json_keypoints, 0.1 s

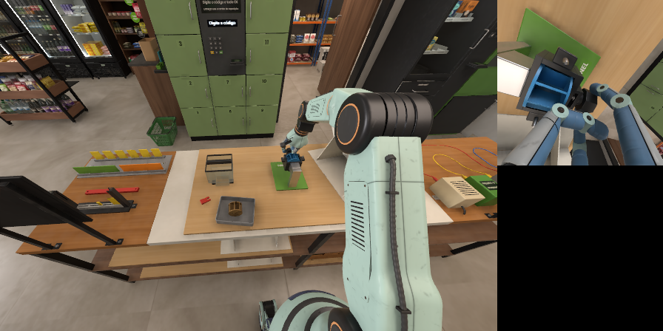R 636 -42 995, 20 7 -98, 98 0 20, 39, tips 0 29 103, 24 12 153, -25 12 153. Base. Head -4 48. Camera 49 205 1559, 67 -4 -74, -7 -100 0
{"arm": {"points": [611.1, -49.9, 1111.8, 606.5, -42.1, 988.5, 664.7, -41.9, 1000.7], "thumb": [0.0, 28.5, 102.9], "index": [24.4, 11.6, 152.5], "middle": [-24.5, 12.4, 152.7]}, "base": [0.0, 0.0, 0.000], "head": [-0.067, 0.833]}

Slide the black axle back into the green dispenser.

{"arm": {"points": [606.7, -49.5, 1111.5, 609.0, -41.7, 989.7, 653.1, -41.5, 998.9], "thumb": [0.0, 28.4, 102.9], "index": [16.7, 10.5, 150.9], "middle": [-15.7, 10.3, 150.5]}, "base": [0.0, 0.1, 0.000]}
